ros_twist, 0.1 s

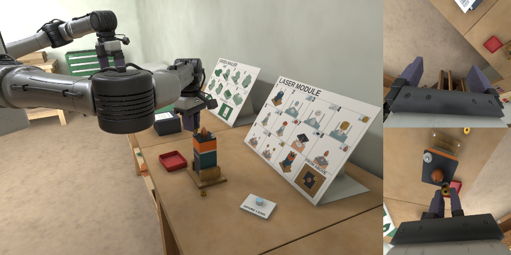R 425 -487 181, 0 0 -100, -100 3 0, 16. L 441 -80 330, 0 0 -100, 0 -100 0, 94. Base. Camera -128 -963 495, 69 60 -40, 63 -77 -6

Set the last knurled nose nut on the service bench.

right_twist: {linear: {x: -0.037, y: -0.009, z: 0.000}, angular: {x: 0.01, y: 0.01, z: 2.26}}
right_gripper: {position: 0.010}
left_twist: {linear: {x: 0.000, y: 0.000, z: 0.000}, angular: {x: 0.00, y: 0.00, z: 0.00}}
left_gripper: {position: 0.094}
cmd_vel: {linear: {x: 0.000, y: 0.000}, angular: {z: 0.00}}
